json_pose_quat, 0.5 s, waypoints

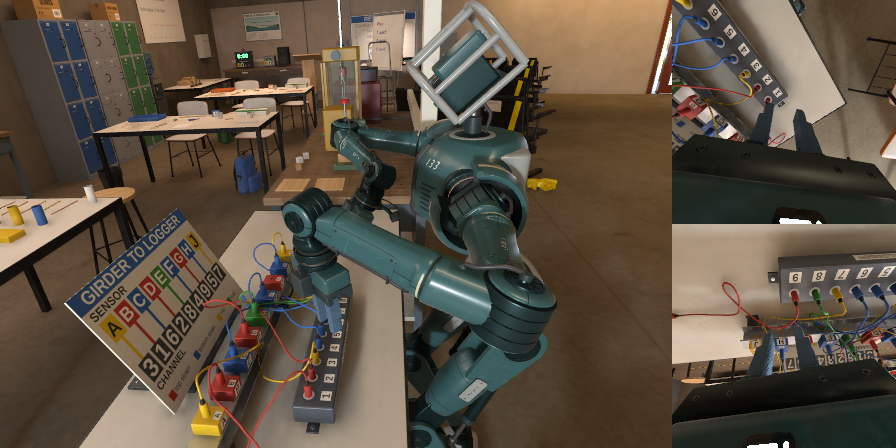R 344 22 169, 50 9 -86, -19 98 -1, 29. L 322 407 225, -7 -6 -100, -64 77 0, 29. Base. Camera 215 967 672, 13 -90 -42, -99 -12 -6
{"right": {"position": [0.344, 0.022, 0.169], "rotation": [0.264, -0.095, 0.960, 0.020], "gripper": 0.029}, "left": {"position": [0.322, 0.407, 0.225], "rotation": [0.045, 0.342, -0.939, 0.017], "gripper": 0.029}, "base": [0.000, 0.000, 0.000]}

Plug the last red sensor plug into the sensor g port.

{"right": {"position": [0.382, -0.077, 0.148], "rotation": [0.023, -0.378, 0.925, 0.005]}, "left": {"position": [0.322, 0.406, 0.225], "rotation": [0.045, 0.342, -0.939, 0.016], "gripper": 0.028}, "base": [-0.001, 0.000, 0.000]}
